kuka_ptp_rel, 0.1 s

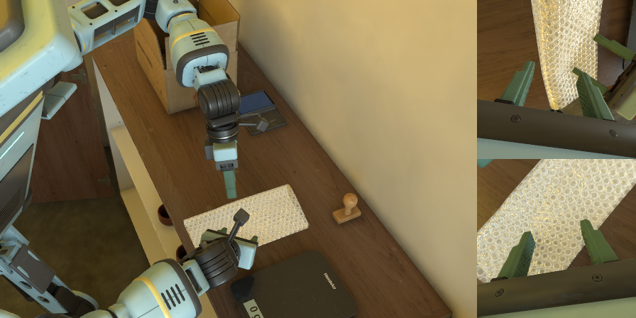R joints 76 -11 -74 52 -95 44 -49, 482 253 821, -3 77 -63, 100 4 0, 60. L joints 120 76 -117 120 82 -54 68, 434 331 894, 23 -24 -94, 35 -88 31, 55. Torso joints 445. Camera 699 -421 1840, -21 64 -73, 94 34 2

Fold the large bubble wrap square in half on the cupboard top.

R: GRIP(60.0)
L: PTP_REL {A1 -0.24, A2 -0.05, A3 0.11, A4 0.44, A5 -0.49, A6 0.08, A7 -3.13}
